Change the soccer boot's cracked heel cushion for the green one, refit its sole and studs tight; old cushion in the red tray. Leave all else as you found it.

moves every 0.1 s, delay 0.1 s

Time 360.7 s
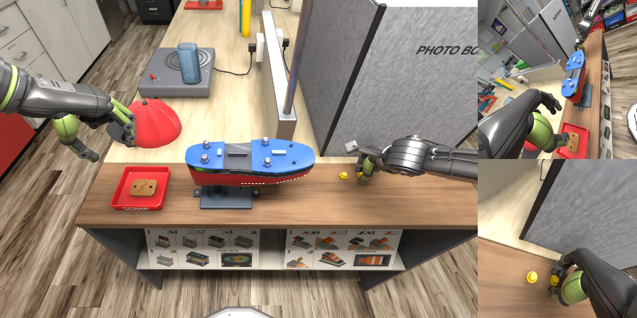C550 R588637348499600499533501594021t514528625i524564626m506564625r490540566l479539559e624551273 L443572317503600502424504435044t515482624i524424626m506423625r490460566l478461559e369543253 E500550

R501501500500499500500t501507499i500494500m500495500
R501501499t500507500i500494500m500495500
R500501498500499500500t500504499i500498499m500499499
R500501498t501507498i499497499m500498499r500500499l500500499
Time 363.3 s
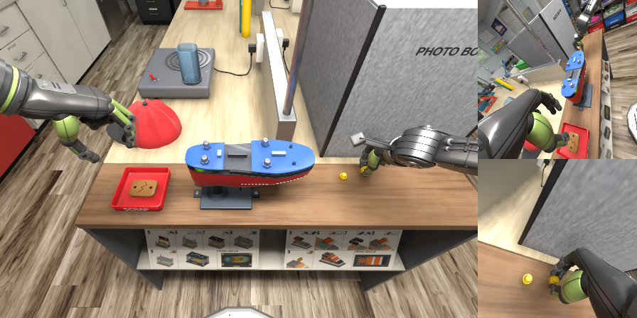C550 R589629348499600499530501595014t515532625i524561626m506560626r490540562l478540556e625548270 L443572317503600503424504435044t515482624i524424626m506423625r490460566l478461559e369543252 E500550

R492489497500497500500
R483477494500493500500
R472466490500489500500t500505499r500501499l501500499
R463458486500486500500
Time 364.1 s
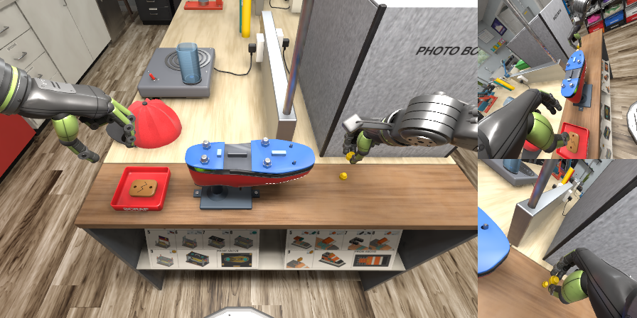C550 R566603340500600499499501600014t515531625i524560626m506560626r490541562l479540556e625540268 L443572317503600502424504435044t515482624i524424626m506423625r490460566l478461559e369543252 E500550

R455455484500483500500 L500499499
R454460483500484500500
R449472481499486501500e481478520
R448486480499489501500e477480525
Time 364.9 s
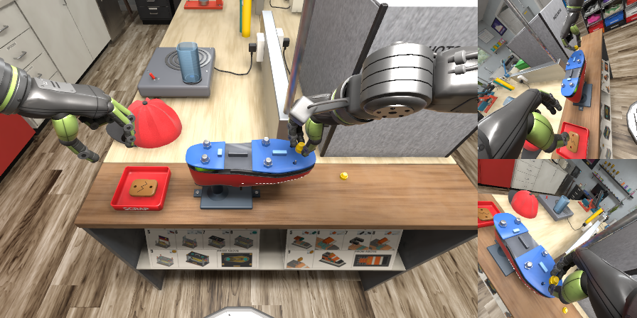C550 R531584328501600498465502594014t515531625i524560626m506560626r490541562l479540556e612525281 L443572317503600502424504435044t515482624i524424626m506423625r490460566l478461559e369543252 E500550

hold
R501499499
hold
hold
R501507499
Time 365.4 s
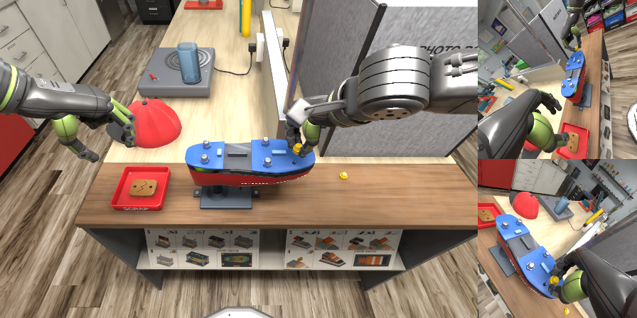C550 R530585327500600498465502594014t515531625i524560626m506560626r490541562l479540556e611525282 L443572317503600503424504435044t515482624i524424626m506423625r490460566l478461559e369543252 E500550

R502514498
R502516498
R501513498
R500508498
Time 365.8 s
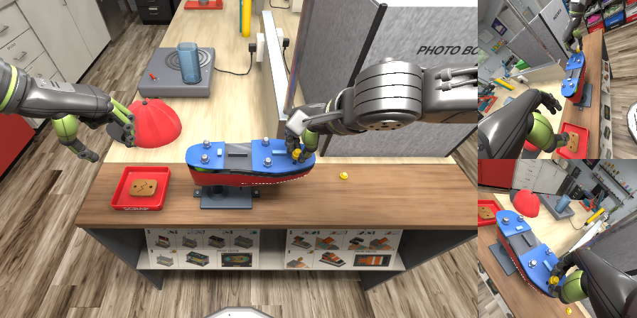C550 R530589327500600498465502594014t515531625i524560626m506560626r490541562l479540556e612527283 L443572317503600502424504435044t515482624i524424626m506423625r490460566l478461559e369543252 E500550

R500505499
R501504499
R501504499
hold
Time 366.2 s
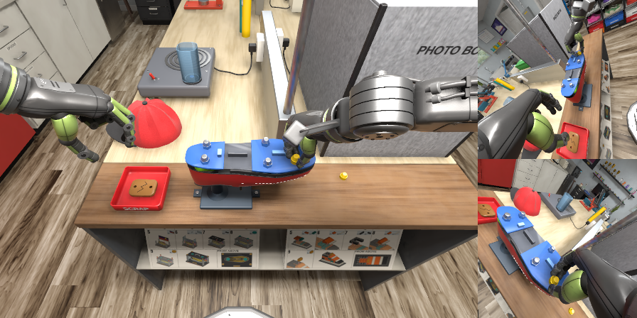C550 R530593327500600498465502594014t515531625i524560626m506560626r490541562l479540556e612529284 L443572317503600502424504435044t515482624i524424626m506423625r490460566l478461559e369543252 E500550

hold
R501500499
hold
hold
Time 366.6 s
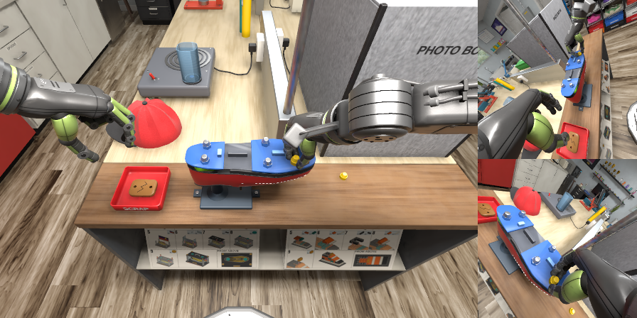C550 R530594327500600499465501594014t514531625i524560626m506560626r490541562l479540556e612530284 L443572317503600502424504435044t515482624i524424626m506423625r490460566l478461559e369543252 E500550

hold
Rt500503499i500498499m500499499
Rt499500500i500499500m500499500
Rt500498500i500502500m500502500
Rt500496500i500505500m500505500
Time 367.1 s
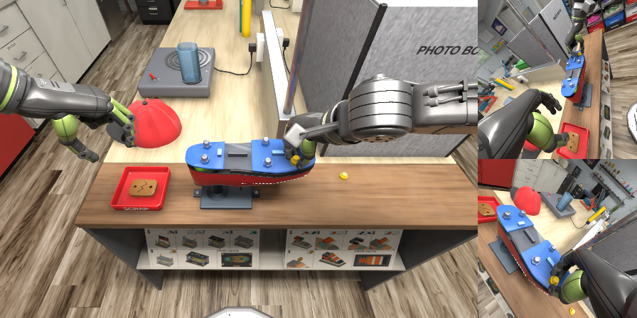C550 R530594327500600499465501594014t514531625i524560626m506560625r490541562l479540556e612530284 L443572317503600502424504435044t515482624i524424626m506423625r490460566l478461559e369543252 E500550

Rt501492500i500510500m500509500r500500501l500500501
Rt501494500i500508500m500507500r500500502l500500502
Rt501498500i500507500
Rt500501499i500507500r500500502l500500502
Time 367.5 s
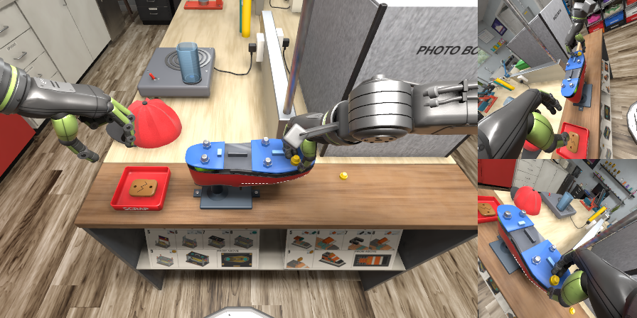C550 R530594327500600498465502594027t515524625i523565625m506568626r490541563l479540556e612530284 L443572317503600503424504435044t515482624i524424626m506423625r490460566l478461559e369543252 E500550

Rr500500502l500500502
Ri501507501m500499500
R500498501r500499501
Ri501508501r500499501
R500498501i501508501
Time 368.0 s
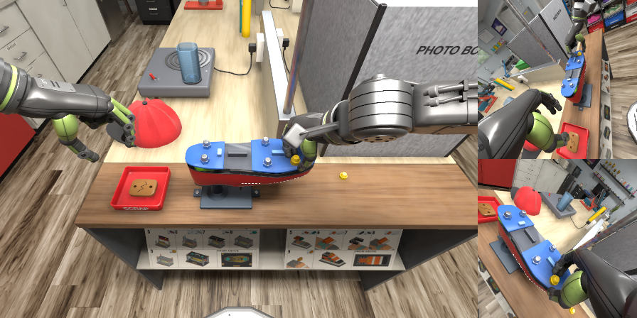C550 R530593327500600498465502594027t515525624i523566624m506568626r490540565l479540559e612530284 L443572317503600503424504435044t515482624i524424626m506423625r490460566l478461559e369543253 E500550

R500497501i501509501
R501489501i501509502
R501478501e501487494
R512474506
R531478514i500496500
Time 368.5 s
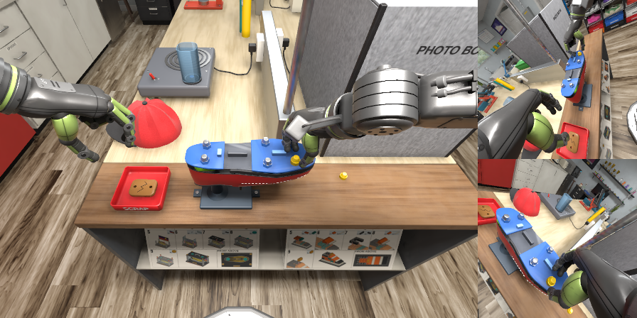C550 R530589327500600498465502594031t515525624i524574626m506568626r490540566l479540559e612527283 L443572317503600502424504435044t515482624i524424626m506423625r490460566l478461559e369543252 E500550

R545494519i499494499
R548518520
R544538519
R539547518i500499500e511521489
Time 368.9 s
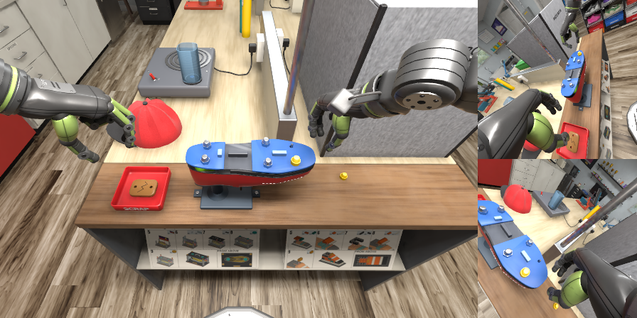C550 R546588335500600498465502594029t515525624i524569625m506568626r490540566l479540559e621532273 L443572317503600503424504435044t515482624i524424626m506423625r490460566l478461559e369543252 E500550

R536549516
R536549516
R536549515
R534547515
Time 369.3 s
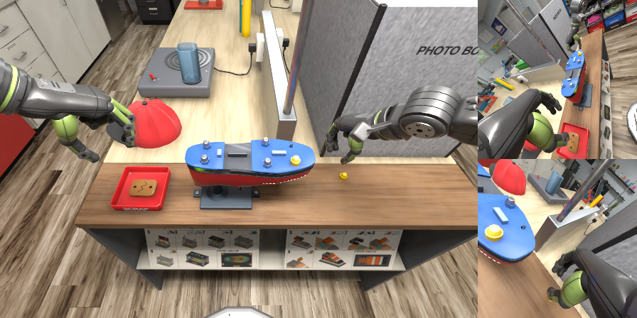C550 R562609343500600498465502594028t515525624i524569625m506568626r490540566l479540559e625541269 L443572317503600502424504435044t515482624i524424626m506423625r490460566l478461559e369543252 E500550

R528540512
R519528508e497506506
R510516504
R504506501
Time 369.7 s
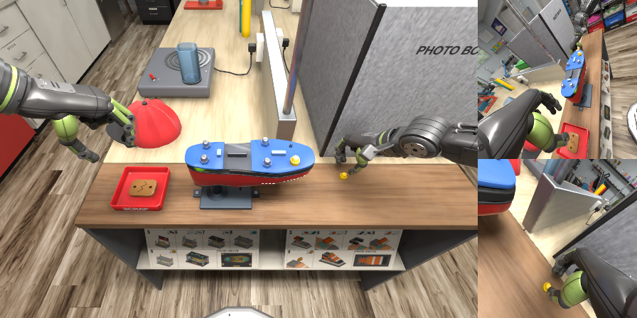C550 R574627348500600498465502594028t515525624i524568625m506568626r490540566l479540559e624547270 L443572317503600502424504435044t515482624i524424626m506423625r490460566l478461559e368543252 E500550

hold
hold
hold
hold
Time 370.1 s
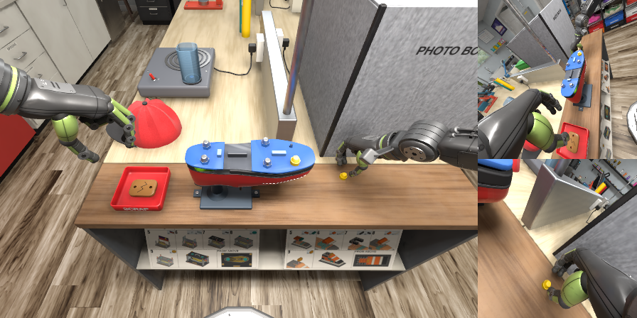C550 R576629349500600498465501594028t515525624i524568625m506568626r490540566l479540559e624547271 L443572317503600502424504435044t515482624i524424626m506423625r490460566l478461559e369543252 E500550

hold
hold
R499498500
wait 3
R501506498
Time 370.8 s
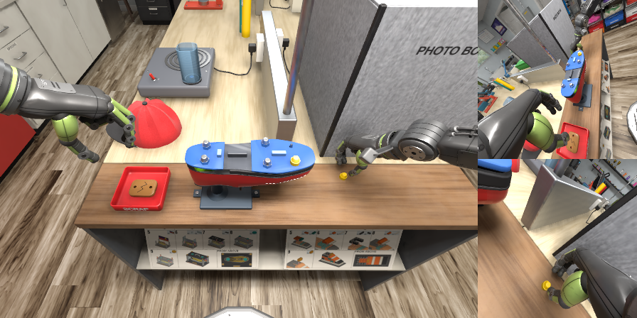C550 R575628349500600498465501594028t515525624i524568625m506568626r490540566l479540559e624547271 L443572317503600502424504435044t515482624i524424626m506423625r490460566l478461559e369543252 E500550

R501513496
R501516496
R500515497
R500512498
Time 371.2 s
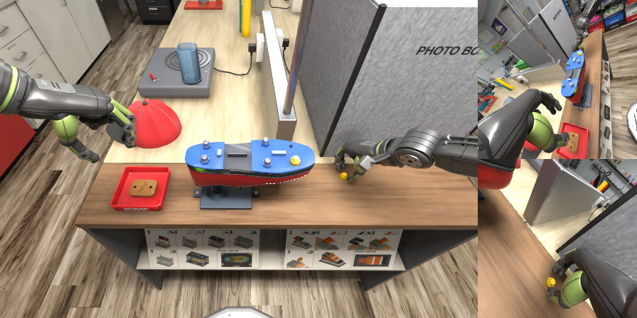C550 R576634348500600498465501594028t515525624i524568625m506568626r490540566l479540559e624549271 L443572317503600502424504435044t515482624i524424626m506423625r490460566l478461559e369543252 E500550

R500508499
hold
R500501499m500501500
hold
hold
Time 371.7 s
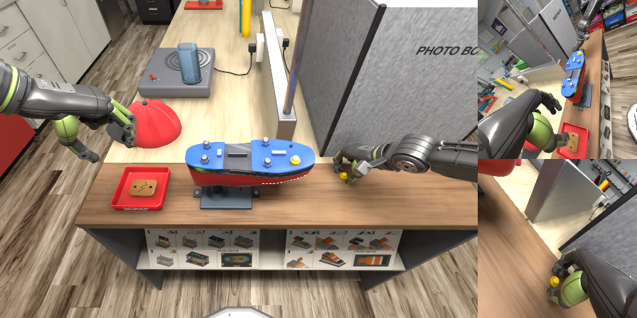C550 R576637348500600499465501594028t515525624i523568625m506568625r490540566l479540559e624551272 L443572317503600503424504435044t515482624i524424626m506423625r490460566l478461559e369543252 E500550

Rm500501500
hold
Rm500501500
Ri501502500
Rt500505500i500496500m500496500
R501501498
R501500498m500496500
R501500497500499499500t500505500i500495500m500496500
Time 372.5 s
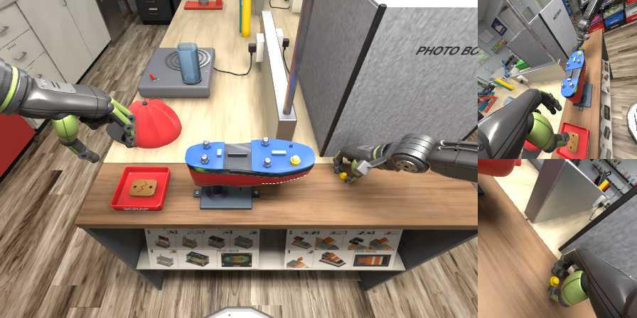C550 R576637348500600499465501594022t515528624i524565625m506565625r490540566l479540559e624551272 L443572317503600502424504435044t515482624i524424626m506423625r490460566l478461559e369543252 E500550

R501500498i500495500m500496500
Rt500504500i500495500m500496500
R501500499500499500500t500499500i500495500m500498500
Ri500495500m500501500
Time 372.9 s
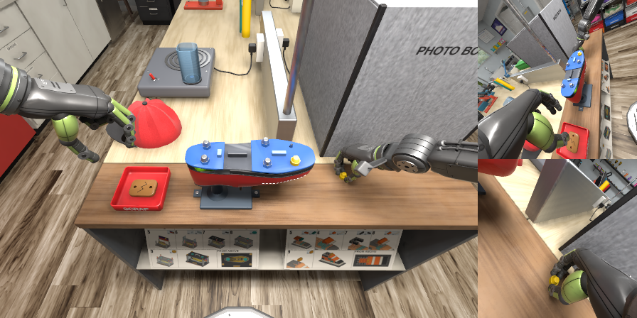C550 R576637348500600499464501593015t515531625i524560626m506561625r490540566l479540559e624551272 L443572317503600502424504435044t515482624i524424626m506423625r490460566l478461559e369543252 E500550

Rt500504499i500499499m500499499
R501501498499499500500t500507498m500498499r500501498l500500499
Rr500500497l500500498
R500500499500499500500t501504499i499498500
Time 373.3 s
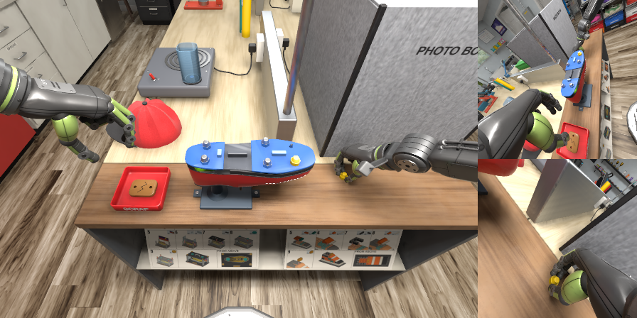C550 R576637348500600498463501593014t515532624i524560625m506561625r490540565l479540559e624551272 L443572317503600502424504435044t515482624i524424626m506423625r490460566l478461559e369543252 E500550

R500500499r500500498l500500498
R500500499500499499500
hold
Re500504498
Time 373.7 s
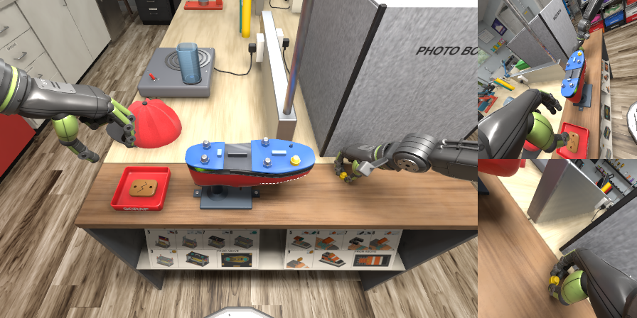C550 R576637348501600499462501592014t515532624i524560626m506561625r490540562l478540556e624550272 L443572317503600503424504435044t515482624i524424626m506423625r490460566l478461559e369543252 E500550

R501499499
R501498498
R501497499
R500494499
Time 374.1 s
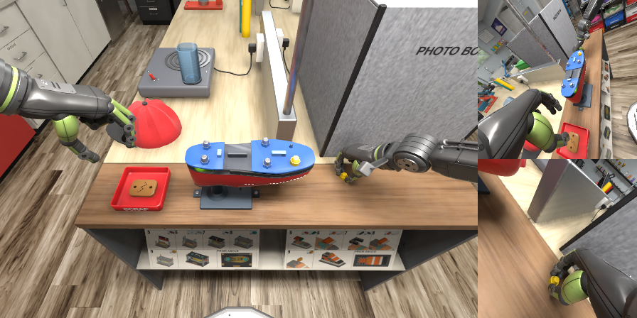C550 R576637348501600498462502592014t515532624i524560626m506561625r490540562l478540556e624551272 L443572317503600502424504435044t515482624i524424626m506423625r490460566l478461559e369543252 E500550

R500491499
R499488499
R500487499
R500487499
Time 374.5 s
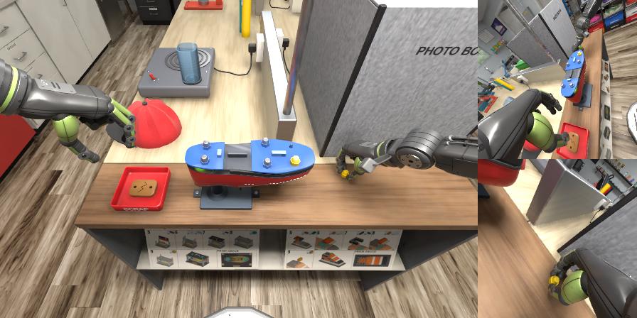C550 R576633348501600499462502592014t515532624i524560626m506561625r490540562l478540556e624550271 L443572317503600502424504435044t515482624i524424626m506423625r490460566l478461559e369543252 E500550

R499488499
R500491500
hold
hold
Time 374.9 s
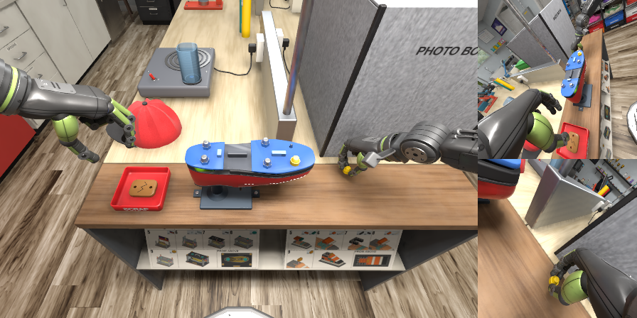C550 R576629348501600499461502592014t515532624i524560626m506561625r490540562l478540556e625549269 L443572317503600502424504435044t515482624i524424626m506423625r490460566l478461559e369543252 E500550

R500499499
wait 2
R493487498
R484474496
R474461494
R466453493
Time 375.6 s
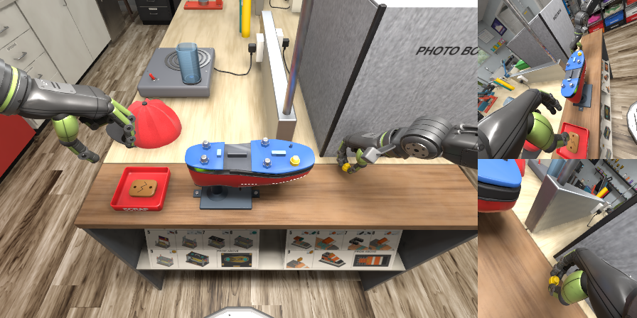C550 R573624347501600499462501592014t515532624i524560626m506561625r490540562l478540556e625548269 L443572317503600502424504435044t515482624i524424626m506423625r490460566l478461559e368543252 E500550

R461447493e492480511
R460446492e490478513
R459446492e488475514
R459449492e484474517
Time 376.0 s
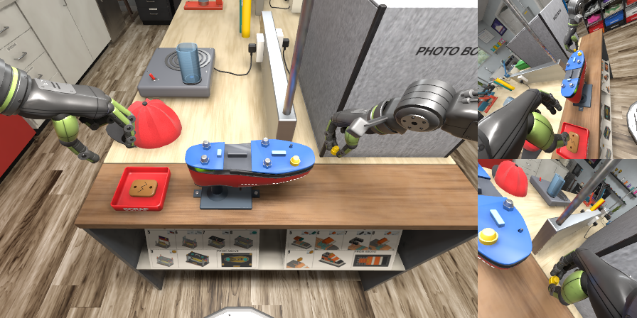C550 R557602344501600499462501592014t515532624i524560626m506561625r490540562l478540556e623540272 L443572317503600502424504435044t515482624i524424626m506423625r490460566l478461559e369543252 E500550

R454459491e479476522
R450472490500500501500e474479526
R458487491e477485522
R471497494t499504500i500498499r500501499l501500499
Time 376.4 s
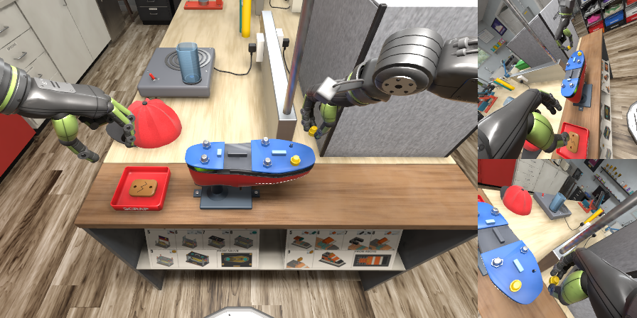C550 R538585341501600499462501592014t515532624i524560626m506561625r490540562l478540556e614529281 L443572317503600503424504435044t515482624i524424626m506423625r490460566l478461559e369543252 E500550

R486502496
hold
R501499499
R501499499
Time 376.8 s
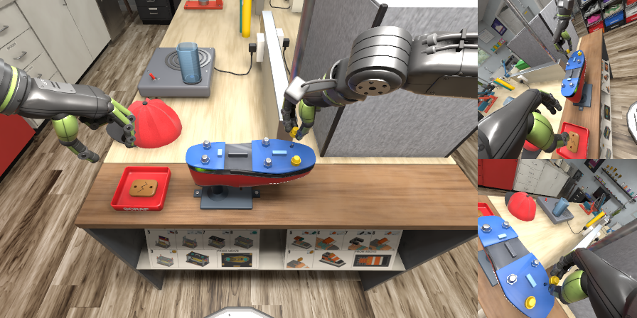C550 R530585339501600499462501592014t514532625i524559625m506561625r491541561l479540555e609527286 L443572317503600502424504435044t515482624i524424626m506423625r490460566l478461559e369543252 E500550

hold
hold
hold
Rt501504498
R502499499
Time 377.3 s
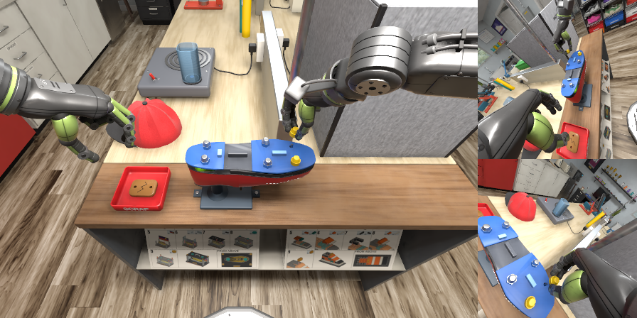C550 R530585339500600499462501592014t514532625i524559625m506561625r491541561l479540555e609527286 L443572317503600502424504435044t515482624i524424626m506423625r490460566l478461559e369543252 E500550

hold
hold
hold
R501508498
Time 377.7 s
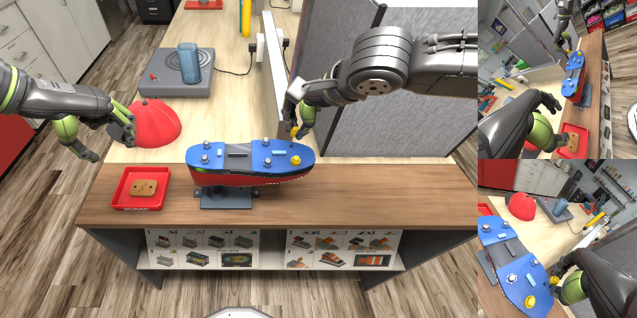C550 R530585339500600499462501592014t515532624i524559625m506561625r491541561l479540555e609527286 L443572317503600502424504435044t515482624i524424626m506423625r490460566l478461559e369543252 E500550

R501515498
R502516498
R501513499
R501509499
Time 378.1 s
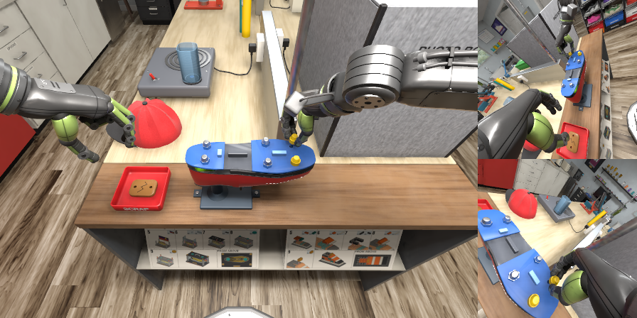C550 R530591339500600499462501592014t515532624i524559625m506561625r491541561l479540555e610530286 L443572317503600502424504435044t515482624i524424626m506423625r490460566l478461559e369543252 E500550

R500505499
R501504499500500500500
R501504499
hold
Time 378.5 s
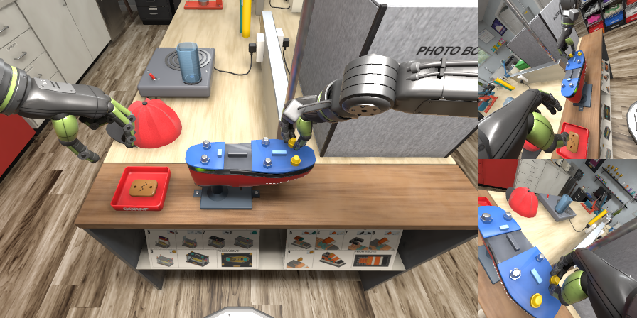C550 R530593339500600499461501592014t515532624i524559625m506561625r491541561l479540555e610532287 L443572317503600502424504435044t515482624i524424626m506423625r490460566l478461559e369543252 E500550

hold
hold
hold
hold
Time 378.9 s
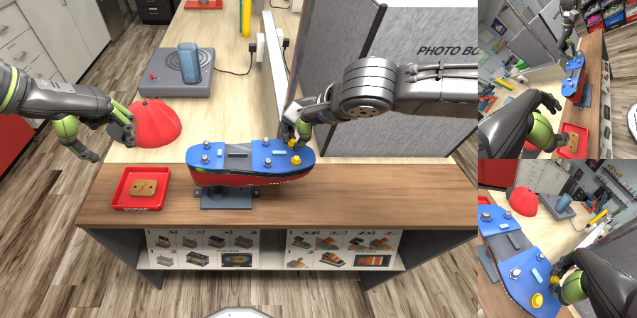C550 R530594339500600499461501592014t515532624i524560625m506562625r491541561l479540555e610532287 L443572317503600502424504435044t515482624i524424626m506423625r490460566l478461559e369543252 E500550

Rt501501500i500499500
Rt500499500i500499500m500499500
Rt500498500i500502500m500502500
Rt500496500i500504500m500505500
Rt500494500i500509500m500507500r500500501l500500501
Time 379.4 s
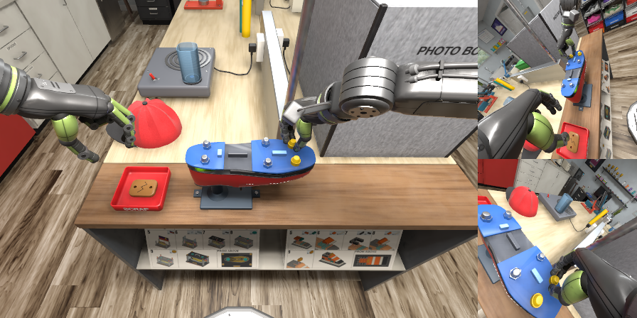C550 R530594339500600499461501592016t515531624i524561626m506562625r491541561l479540555e610532287 L443572317503600502424504435044t515482624i524424626m506423625r490460566l478461559e369543252 E500550

Rr500500502l500500502
Ri500504500l500499502
Rr499500502l500500502
Rr499500502l500500502
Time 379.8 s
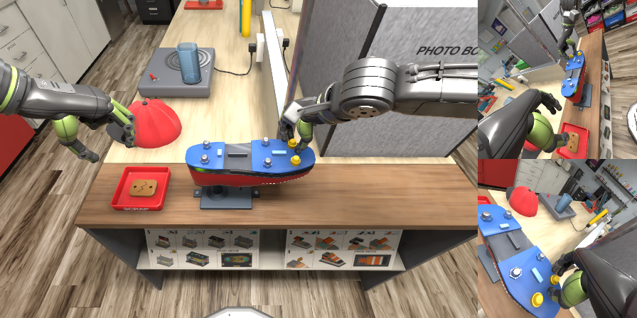C550 R530594339500600499461501592028t515526624i524569626m506569625r491541563l479540557e610532287 L443572317503600503424504435044t515482624i524424626m506423625r490460566l478461559e369543252 E500550

Rl500500502
R500498499
R500496499r500499501
R501490499
R501482499
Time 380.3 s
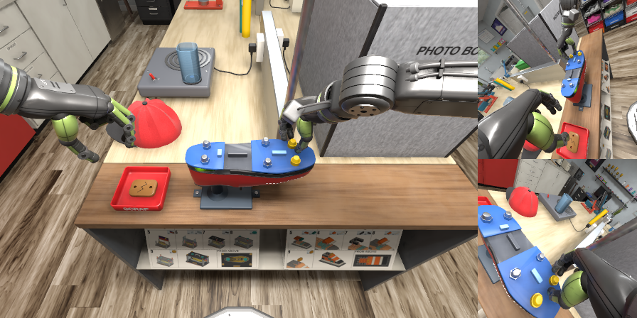C550 R530593339500600499461501592029t515525624i524569626m506569625r490541565l478539559e610532287 L443572317503600502424504435044t515482624i524424626m506423625r490460566l478461559e369543252 E500550

R501477499e499488496
R500478499e500488496
R500484499e499492498
R501491499
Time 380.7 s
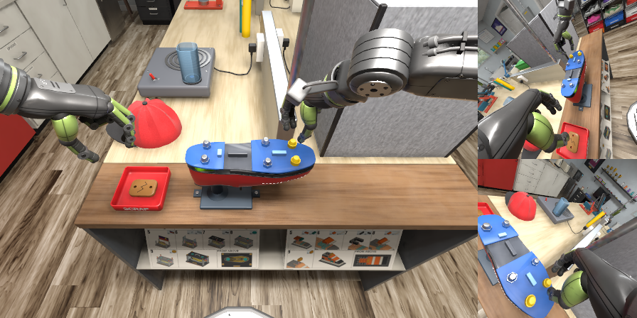C550 R530584339500600499461501592029t515525624i524569626m506569625r490540566l478539560e610528285 L443572317503600502424504435044t515482624i524424626m506423625r490460566l478461559e369543252 E500550

hold
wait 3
Rt500499501i499502500m500499499
Rt500491502i498511502m499491494
Rt500478502i496524502m499478478
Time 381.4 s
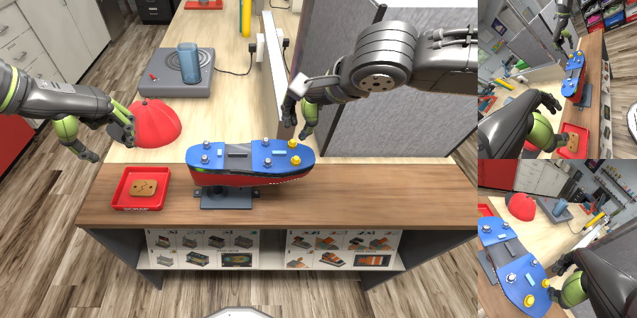C550 R530583339501600499461501592029t515525624i524569626m506569625r490540566l478539560e610527285 L443572317503600502424504435044t515482624i524424626m506423625r490460566l478461559e369543252 E500550

Rt500469499i494530498m499478463
Rt500472497i494524496m499487461
Rm500495476
Rm501499488
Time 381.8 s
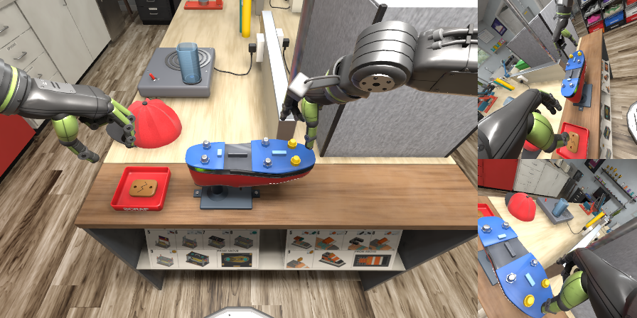C550 R530583339501600499461501592062t515495625i518598626m505545588r490540566l478539560e610527285 L443572317503600502424504435044t515482624i524424626m506423625r490460566l478461559e369543252 E500550

Ri498504498m501499494
hold
R500498499500499500500t500511501i499488501
R500495499500497500500i500488500
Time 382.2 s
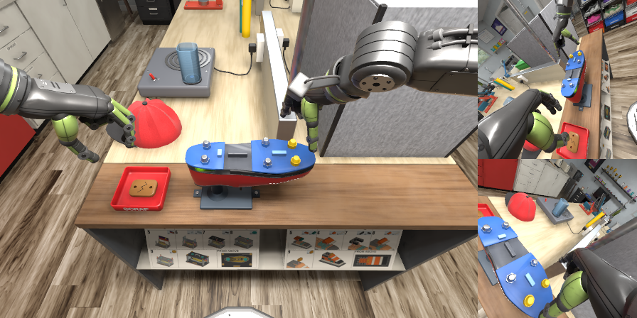C550 R530583339501600499461501592070t515488623i515602625m506544575r490540566l478539560e610527285 L443572317503600502424504435044t515482624i524424626m506423625r490460566l478461559e369543252 E500550

R501493499500496500500t500513500i500489499
R501493499500496500500t500510496i500490489
R501494499500495500500t500512489i501488482
R501495499500493500500t501512484i501490485
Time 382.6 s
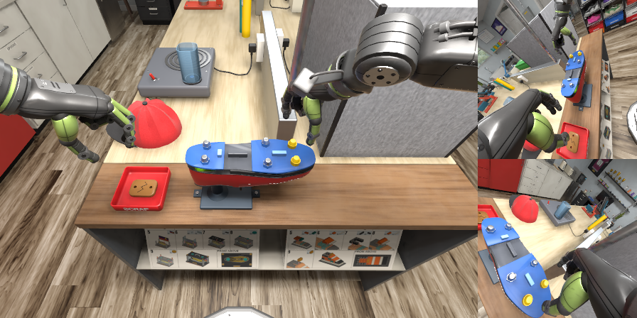C550 R530581339501600499457502590047t515503623i515587623m506543574r490540566l478539560e610527284 L443572317503600502424504435044t515482624i524424626m506423625r490460566l478461559e369543252 E500550

R501499499501490500500t501509486i501491492
R501503499501486501500t501512492i501490498
R501505499500483501500t501510497i501492500
R501506500500482500500t501511499i501495500
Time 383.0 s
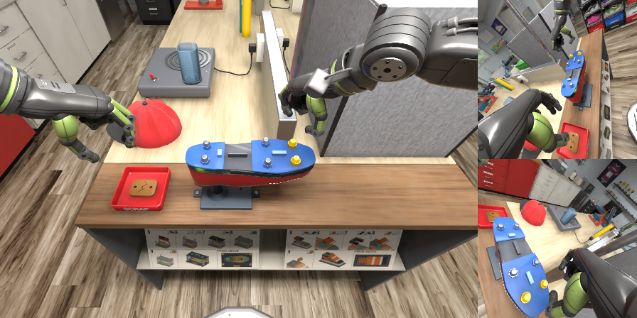C550 R530581339501600499444501583025t516518607i517572608m506543574r490540566l478539560e612529284 L443572317503600502424504435044t515482624i524424626m506423625r490460566l478461559e369543252 E500550

R501507499500482500500t500502500i500499500
R501507499501482500500t499496500i500499499m500500498r500500498l500500499
R501507500501483501500t500499500i500498500m500501500r501500500l501500500e501507501
R501508499500483501500t500503500m500500501r500500501
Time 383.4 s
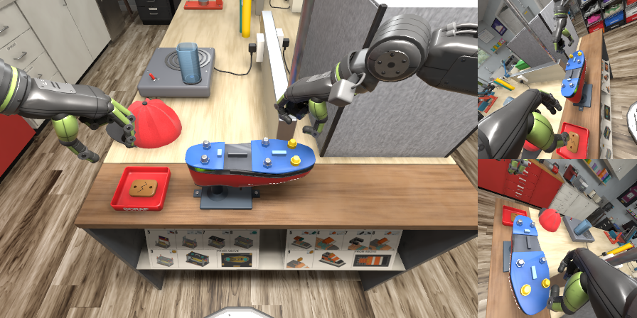C550 R530584339501600500423501564016t517524607i517568607m506543574r490540565l478539559e613533284 L443572317503600502424504435044t515482624i524424626m506423625r490460566l478461559e369543252 E500550

R501508499500483500500t501504500m500500501r500500501
R501509499500482500500t500501500i500499500
R500508500500484500500t500501499i500498499m500500498r500500498l500500498
R500507500500487500500t500500499i500499500m500500499r500501500l499500500
